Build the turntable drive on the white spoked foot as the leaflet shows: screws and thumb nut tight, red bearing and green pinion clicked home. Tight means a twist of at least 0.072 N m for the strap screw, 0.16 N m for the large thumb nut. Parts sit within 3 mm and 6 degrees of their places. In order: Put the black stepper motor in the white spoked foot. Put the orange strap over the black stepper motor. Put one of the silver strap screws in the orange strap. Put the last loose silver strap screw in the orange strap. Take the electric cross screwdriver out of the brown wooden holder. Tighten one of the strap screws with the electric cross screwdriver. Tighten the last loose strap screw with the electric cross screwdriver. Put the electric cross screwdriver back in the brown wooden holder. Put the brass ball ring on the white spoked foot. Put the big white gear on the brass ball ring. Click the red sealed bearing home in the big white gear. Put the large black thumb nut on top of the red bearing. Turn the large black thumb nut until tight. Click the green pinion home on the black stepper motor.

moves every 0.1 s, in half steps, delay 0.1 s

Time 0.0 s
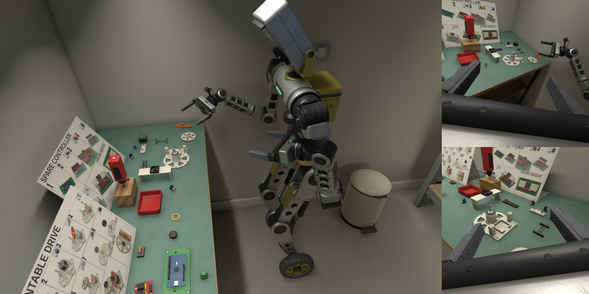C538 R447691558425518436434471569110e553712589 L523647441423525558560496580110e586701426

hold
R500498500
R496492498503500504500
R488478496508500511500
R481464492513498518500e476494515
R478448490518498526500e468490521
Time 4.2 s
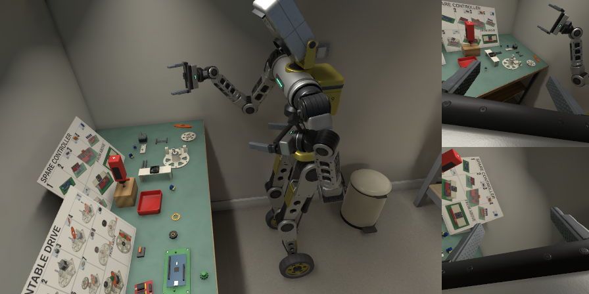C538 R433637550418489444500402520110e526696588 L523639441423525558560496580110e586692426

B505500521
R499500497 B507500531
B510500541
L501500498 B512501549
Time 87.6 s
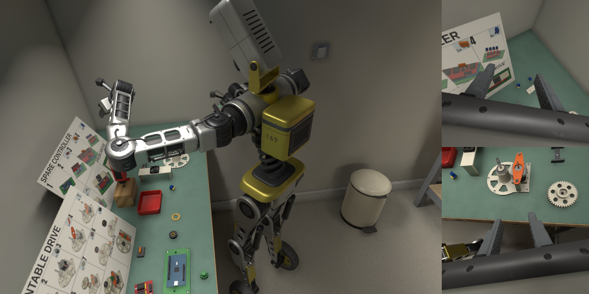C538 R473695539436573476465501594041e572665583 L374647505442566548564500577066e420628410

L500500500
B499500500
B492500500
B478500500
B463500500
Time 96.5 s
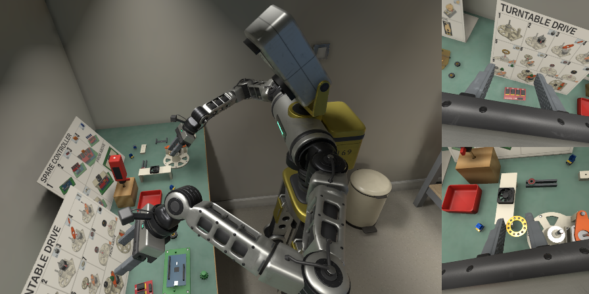C538 R430699500433571478469500595033e522655558 L433647339426566487483500598066e535628312

R490506574500518500500
R495526543500510500500e506490506
R500544513
R500550500
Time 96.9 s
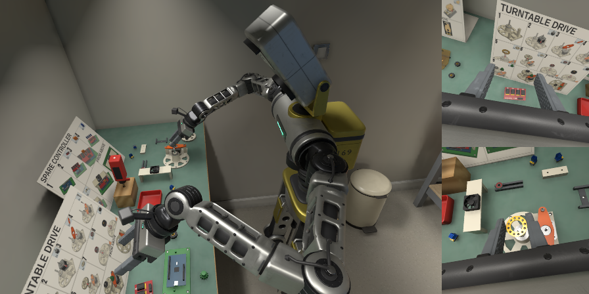C538 R428701516430571487482500598033e527650561 L433647339426566487483500598066e535628312

R501548498
R500528500
hold
hold
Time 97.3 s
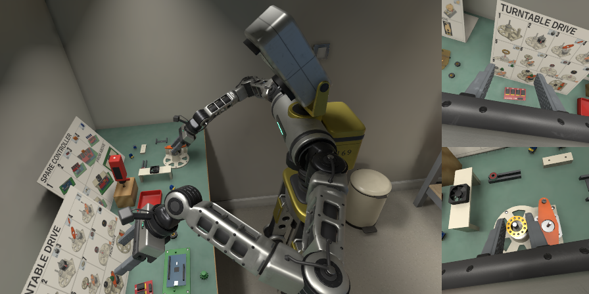C538 R428710516430571487482500598033e526654560 L433647339426566487483500598066e535628312

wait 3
R503502499
R504506500502502501500
R502510501
R500512500
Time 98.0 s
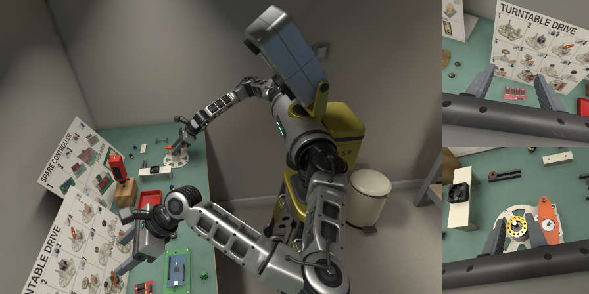C538 R429711516430570488482499598033e526654560 L433647339426566487483500598066e535628312

R500512500
R502510501
R500506500
hold
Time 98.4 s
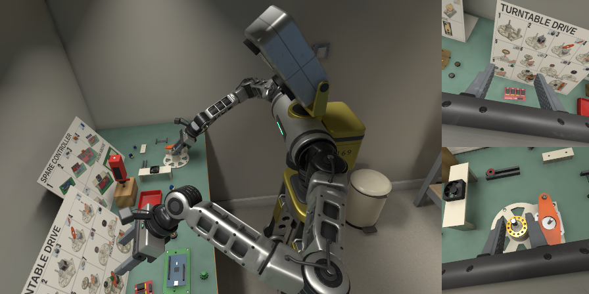C538 R429713516430570488483499598033e526655560 L433647339426566487483500598066e535628312

hold
hold
R500500500500500500514
R500500500500500500509
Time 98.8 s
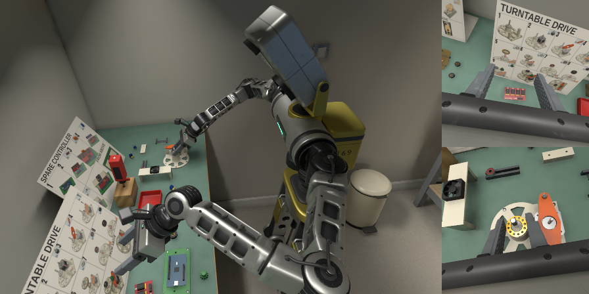C538 R429713516430570488483499598038e526656560 L433647339426566487483500598066e535628312

hold
hold
R502492501
R502478501
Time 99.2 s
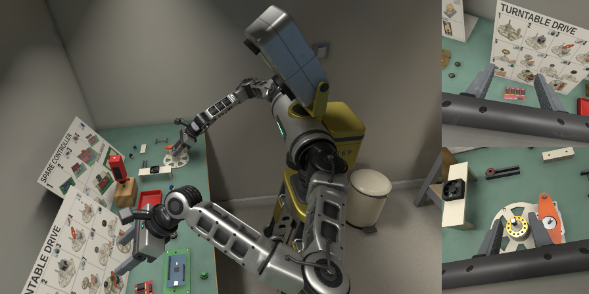C538 R429713516430570488483499598042e526656560 L433647339426566487483500598066e535628312

R508464502
R519456503
R525456504
R525460504
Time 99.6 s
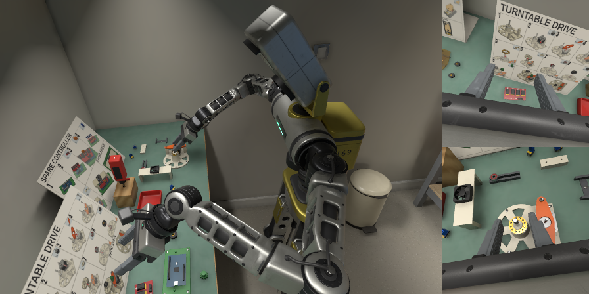C538 R432705517430570488483499598042e528651562 L433647339426566487483500598066e535628312

R519472503
hold
hold
hold
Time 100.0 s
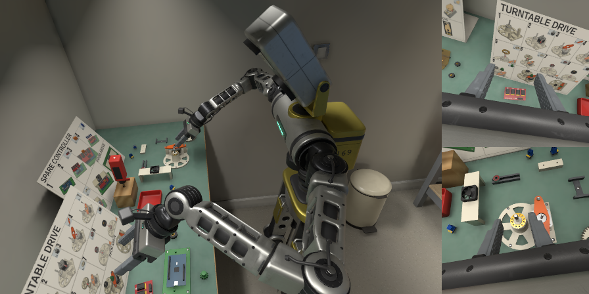C538 R435700517430570488483499599042e531646564 L433647339426566487483500598066e535628312

hold
R503500515498510499508
R506502531499520497500
R510504544499528497500
R511504551499532497500
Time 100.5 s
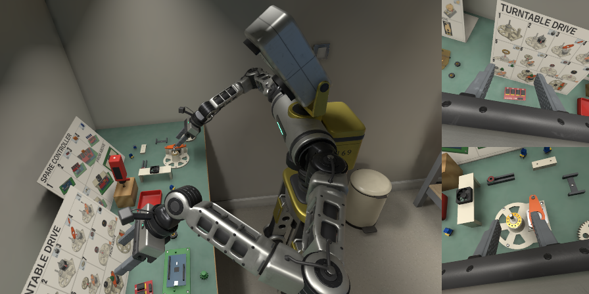C538 R435701521430571493490500599050e532645564 L433647339426566487483500598066e535628312

R511506556499536497500
R514510555499536497500
R514512555500536496500
R513510557500536496500
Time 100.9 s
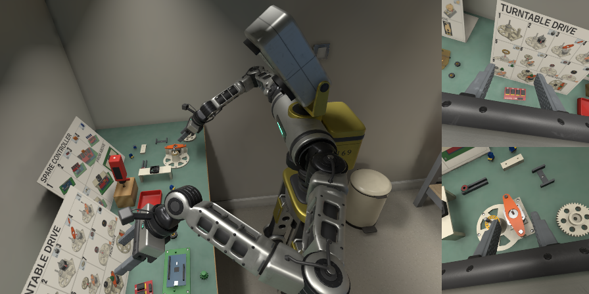C538 R438702532432572510516501599050e534644565 L433647339426566487483500598066e535628312

R514514555497536496500
R515516556497536496500
R515518556500536496500
R515520553500536496500
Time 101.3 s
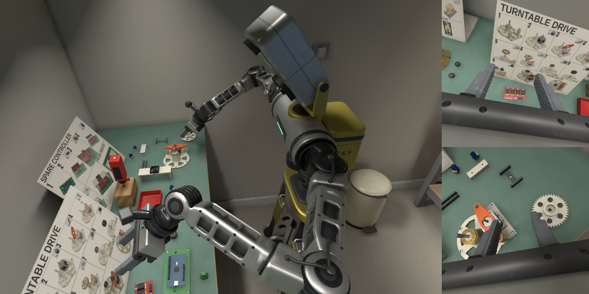C538 R441705544439575527542501591050e534644565 L433647339426566487483500598066e535628312

R515520549499534497500
R514520546499530497500
R511516538499526497500
R508512527499520497500
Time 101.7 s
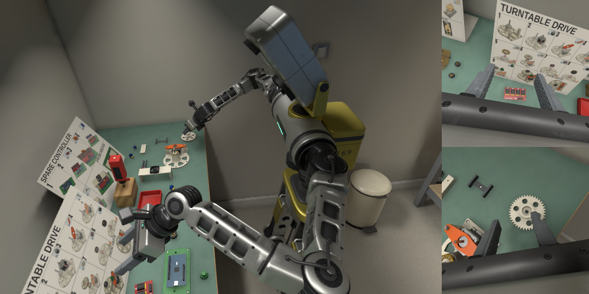C538 R444709555450576541563500577050e533646564 L433647339426566487483500598066e535628312

R504506514
hold
hold
R500500500500500500500
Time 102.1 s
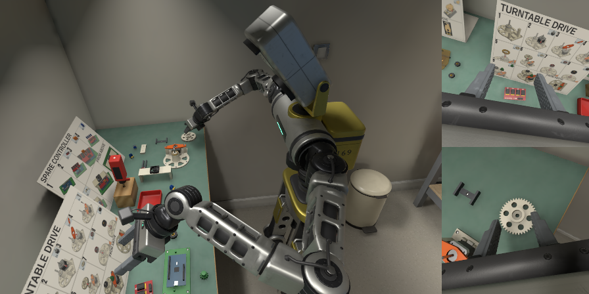C538 R445711559454577545570500572050e533647564 L433647339426566487483500598066e535628312

R499502502
R491516509
R483532516
R481540519502502501500e485522490
R482540517
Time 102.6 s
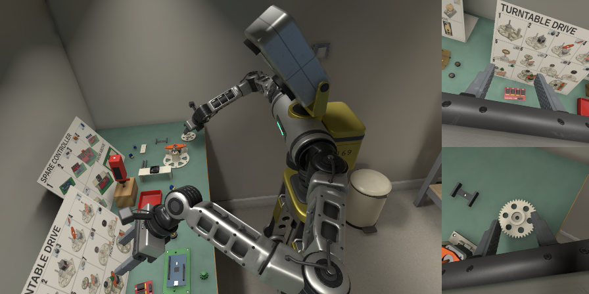C538 R443715561455577545570500571050e532650563 L433647339426566487483500598066e535628312

R486532513
R494524508
R498514504
hold
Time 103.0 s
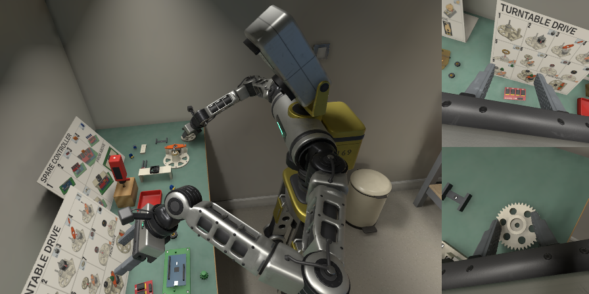C538 R440722564455576546571500571050e529654561 L433647339426566487483500598066e535628312

hold
R500500500500500500460
R500500500500500500460
R500500500500500500460
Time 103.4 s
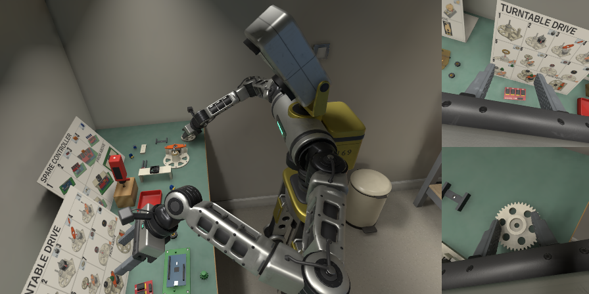C538 R440722564454576546571500571049e529654561 L433647339426566487483500598066e535628312

R500500500500500500490
R500500500500500500490
R500500500500500500490
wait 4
R498470495500496500500
R496440486500492500500
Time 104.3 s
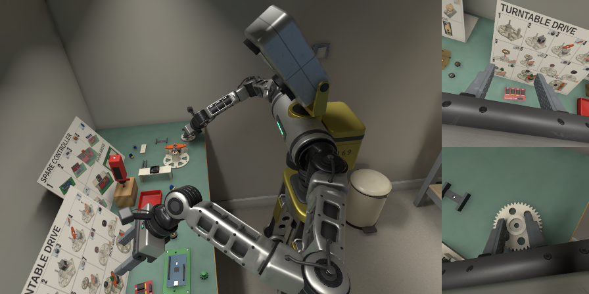C538 R440722564454576546570500571031e529654561 L433647339426566487483500598066e535628312

R490418468499484502500
R486414449500476500500
R482418436500468500500
R481430429500464500500
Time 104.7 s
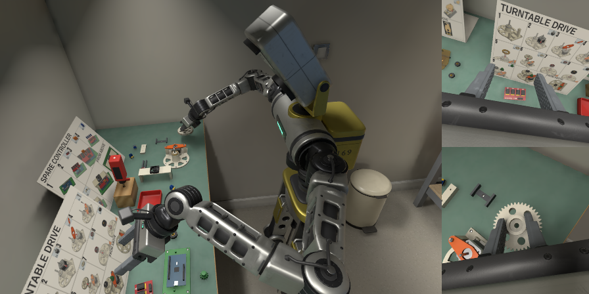C538 R438704556448576538559500581031e531647564 L433647339426566487483500598066e535628312

R481452426500462500500
R479474425500462500500
R480490423499462502500
R482498424500462500500
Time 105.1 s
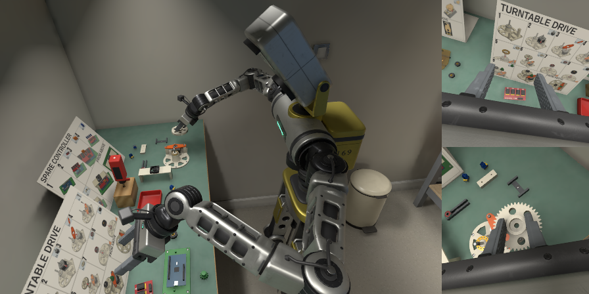C538 R434695539439576522534500594031e530646564 L433647339426566487483500598066e535628312

R483500423500462500500
R483500425500464500500
R487500432497468501500
R487502443499472502500
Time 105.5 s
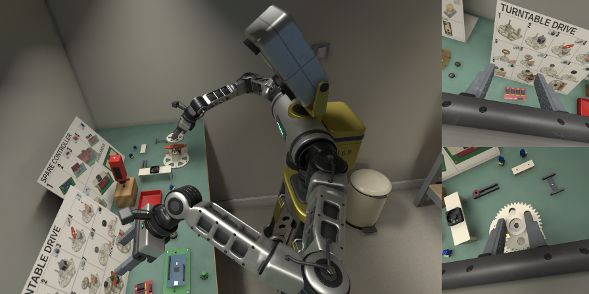C538 R430695523436576505507500600031e526650561 L433647339426566487483500598066e535628312

R493518467500482500500
R498534487
R501526498
hold
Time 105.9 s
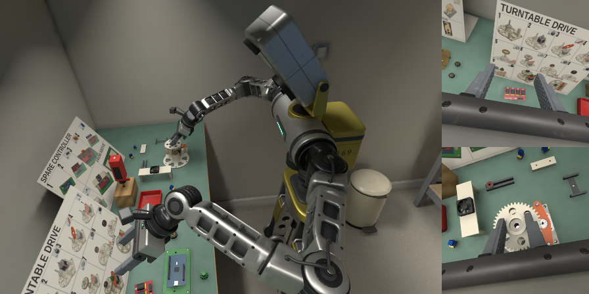C538 R429700517435576498496500600031e523653559 L433647339426566487483500598066e535628312

R499500502
hold
hold
R500504500
R500508500
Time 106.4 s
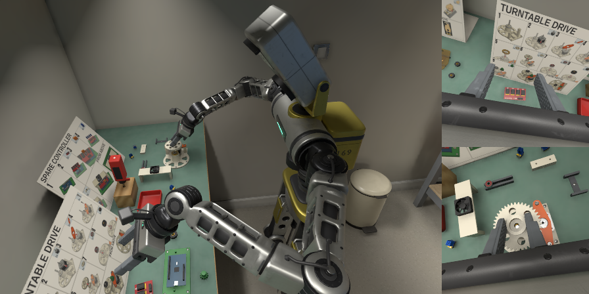C538 R429700517435576498496500600031e524654559 L433647339426566487483500598066e535628312

R500512500
R500512500
R501512498
R500514500
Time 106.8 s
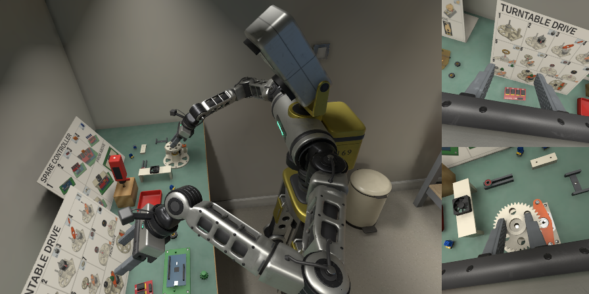C538 R429702517435576498496500600031e524655559 L433647339426566487483500598066e535628312

R500510500
R500510500
R500512500
R500512500
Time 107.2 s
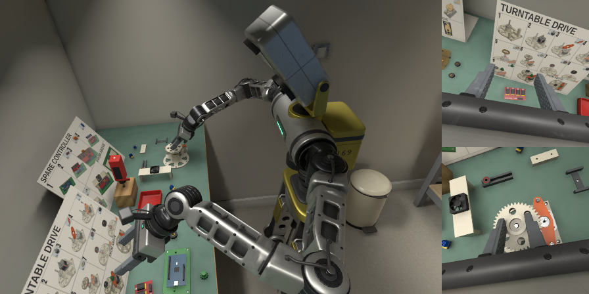C538 R429705517435576498496500600031e524656559 L433647339426566487483500598066e535628312

R500510500
R500510500
R500512500
R500512500
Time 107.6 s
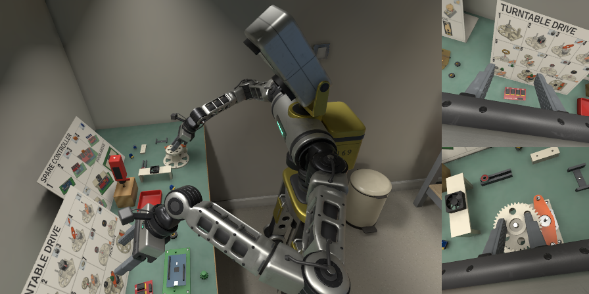C538 R429707517435576498497500600031e524657558 L433647339426566487483500598066e535628312

R500510500
R500510500
hold
hold
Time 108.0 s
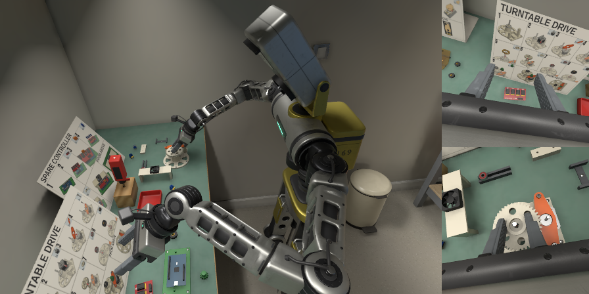C538 R429710517435576498496500600031e524658558 L433647339426566487483500598066e535628312

hold
R500502500500498500514
R500502500500498500511
hold
hold
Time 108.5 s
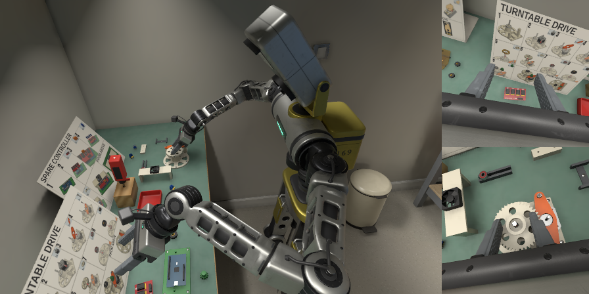C538 R429710517435576497496500600045e524658558 L433647339426566487483500598066e535628312

R500492500
R502478501e497484505
R509464500
R518456501
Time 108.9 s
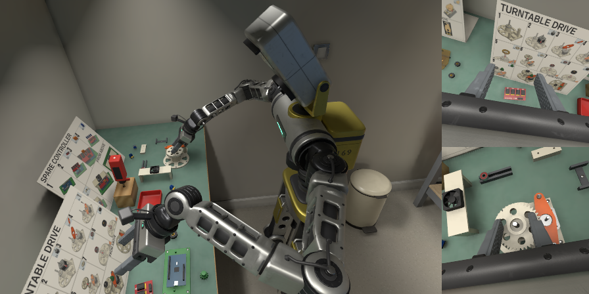C538 R429708517435576497496500600042e524656558 L433647339426566487483500598066e535628312

R522456501
R524460502
R519472499
R509486500
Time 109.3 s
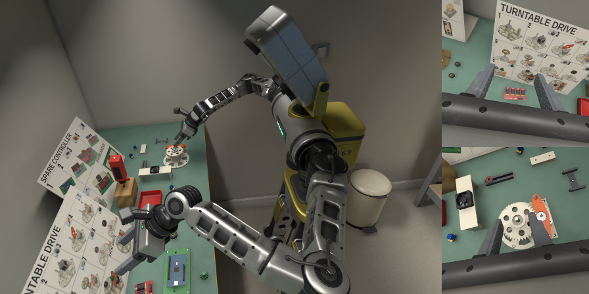C538 R434699517435576497496500600042e527650562 L433647339426566487483500598066e535628312

hold
hold
hold
R476506489500492500503
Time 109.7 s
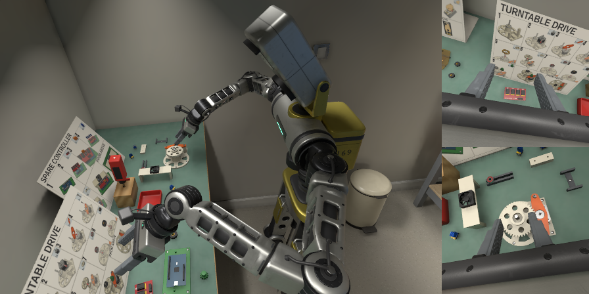C538 R435697517435576497496500600042e527649562 L433647339426566487483500598066e535628312

R451512478499480502500
R431518472498472504495
R422522467497468505500
R417528465499466506500
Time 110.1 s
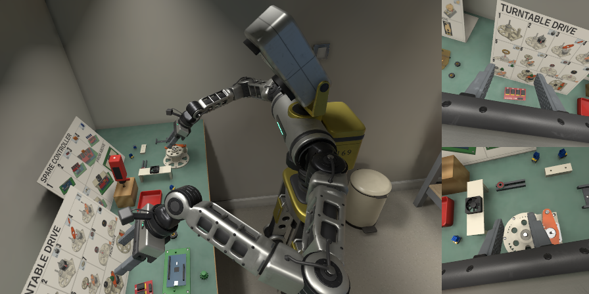C538 R425699513435575489483500599040e522654558 L433647339426566487483500598066e535628312

R415532464499466506500
R419536465497466505500
R427534470497470505500
R443530476500476504500
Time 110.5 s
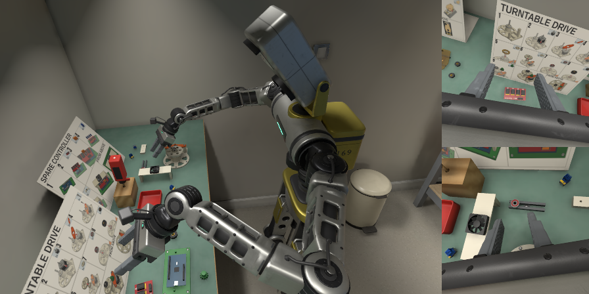C538 R405707505438572469456501590040e509661547 L433647339426566487482500598066e535628312

R458524482501482503500
R476514489501490503500
hold
hold
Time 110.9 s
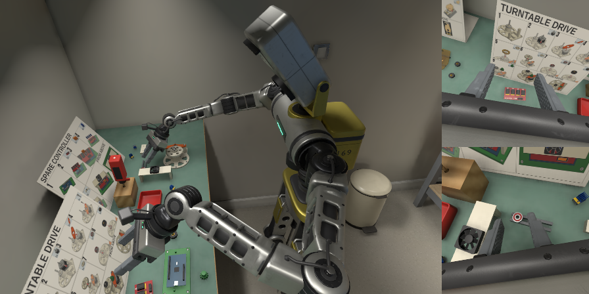C538 R398711501441571462446500584040e500664538 L433647339426566487483500598066e535628312

hold
R489518494
R480534487
R479538484
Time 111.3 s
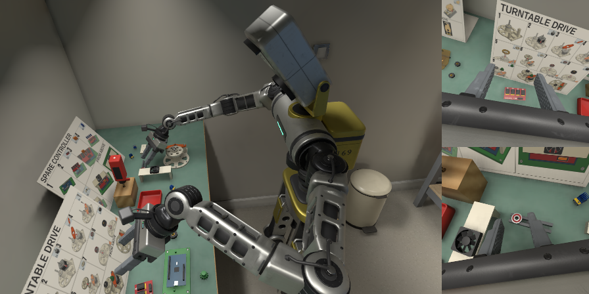C538 R396714500441571462446500584040e500665537 L433647339426566487483500598066e535628312

R480534487
R485530490
R489522494
R496512498
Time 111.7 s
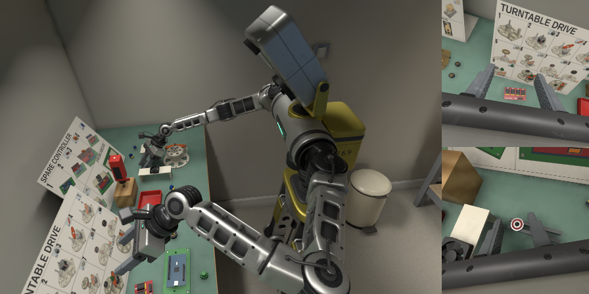C538 R392721498441571462446500584040e495667529 L433647339426566487483500598066e535628312

hold
hold
R500500500498500499460
hold
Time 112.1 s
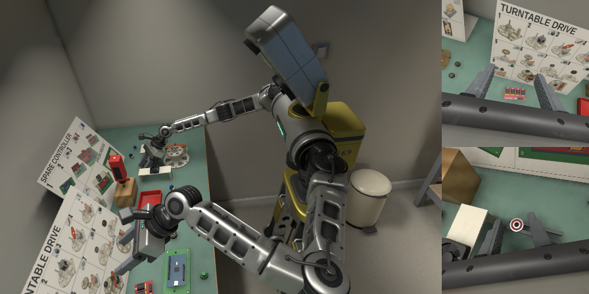C538 R392722498441571462446500584040e495668528 L433647339426566487483500598066e535628312

hold
hold
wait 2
R505472507500502500500
R517446516500506500500
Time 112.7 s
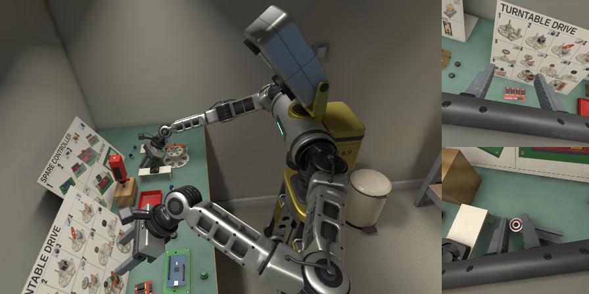C538 R392722498441571462446501584021e495668527 L433647339426566487483500598066e535628312

R536434531500512500500
R554436543500516500500
R566436551500520500500
R570440551500522500500
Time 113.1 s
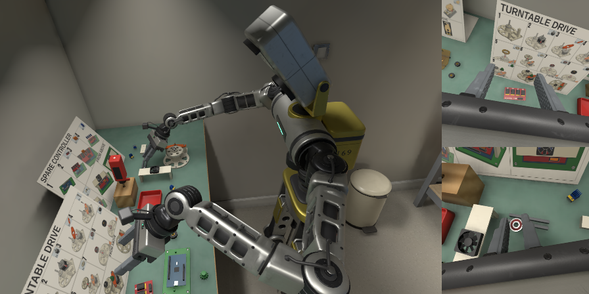C538 R397711502438571466452500588021e503663541 L433647339426566487483500598066e535628312

R580452545498524499500
R588468538498526499500
R587486528500526500500
R577500521500522500500
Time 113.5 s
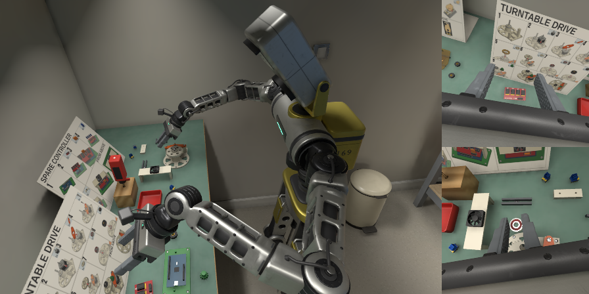C538 R417698514432571479470500596021e518655557 L433647339426566487483500598066e535628312

R552520512498514499500
R527532505498508499500
R510526503
hold
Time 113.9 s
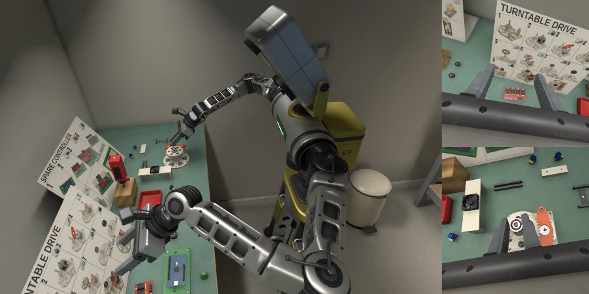C538 R428701517430570487482501598021e527651562 L433647339426566487483500598066e535628312

hold
R500500500
hold
R501504498
R501508498501500498500
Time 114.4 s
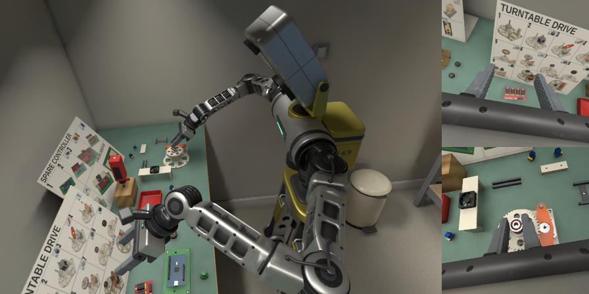C538 R429703517430571487482501598021e527651561 L433647339426566487483500598066e535628312

R503510499
R500510500
R500512500
R500512500
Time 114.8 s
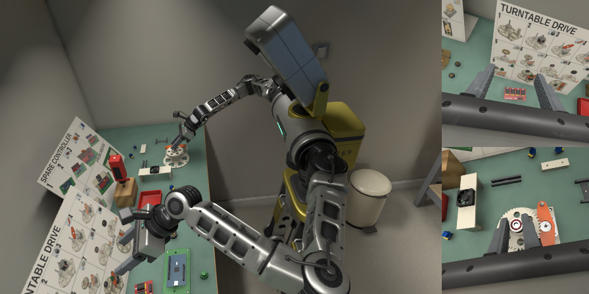C538 R429705516431571487482501598021e527652561 L433647339426566487483500598066e535628312

R500510500
R500510500
R500510500
R500510500
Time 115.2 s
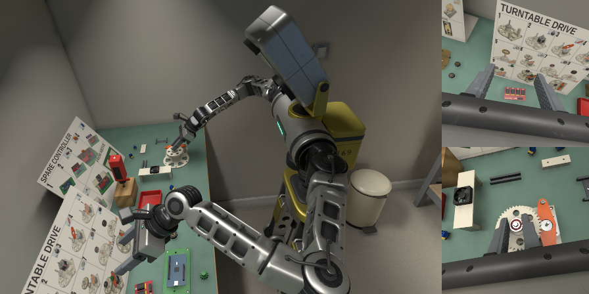C538 R429707516431571487482501598021e527653561 L433647339426566487483500598066e535628312

R500506500
hold
hold
R500502500500500500514
R500502500500500500508
